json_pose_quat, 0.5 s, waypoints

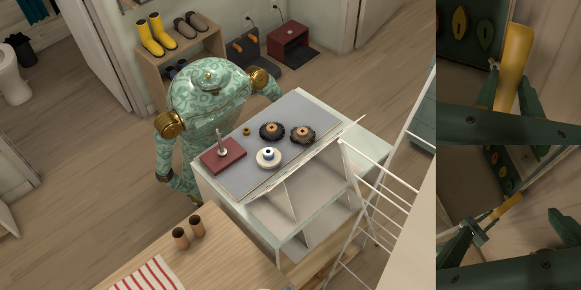R 363 -32 248, 30 77 -57, -21 -53 -82, 110. L 371 258 160, 21 2 -98, -97 -10 -21, 29. Base. Camera 1426 -504 2113, -61 24 -76, 52 84 -15
{"right": {"position": [0.363, -0.032, 0.248], "rotation": [0.455, -0.872, 0.163, -0.085], "gripper": 0.110}, "left": {"position": [0.371, 0.258, 0.160], "rotation": [0.076, -0.738, 0.667, -0.071], "gripper": 0.029}, "base": [0.000, 0.000, 0.000]}

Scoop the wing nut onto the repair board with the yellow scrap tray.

{"right": {"position": [0.362, -0.032, 0.248]}, "left": {"position": [0.368, 0.258, 0.160], "rotation": [0.080, -0.736, 0.668, -0.075], "gripper": 0.019}}
